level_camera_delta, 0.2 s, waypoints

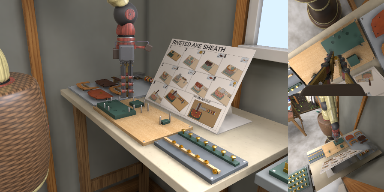R -62 288 911, 0 100 -1, -9 1 100, 10. Base. Camera 371, 0 32 95, 100 0 0

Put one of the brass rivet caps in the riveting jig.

R479500536501482501497 B501499500
